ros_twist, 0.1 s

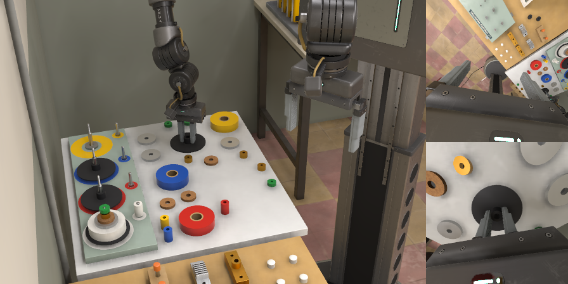R 209 -496 18, 0 0 -100, 35 -94 0, 23. L 603 142 468, 0 0 -100, 0 -100 0, 110. Base. Camera 1431 542 1041, -66 -51 -54, -60 80 -3

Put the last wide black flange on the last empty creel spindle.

right_twist: {linear: {x: 0.023, y: -0.023, z: 0.094}, angular: {x: 0.00, y: 0.00, z: 0.00}}
right_gripper: {position: 0.015}
left_twist: {linear: {x: 0.000, y: 0.000, z: 0.000}, angular: {x: 0.00, y: 0.00, z: 0.00}}
left_gripper: {position: 0.110}
cmd_vel: {linear: {x: 0.000, y: 0.000}, angular: {z: 0.00}}
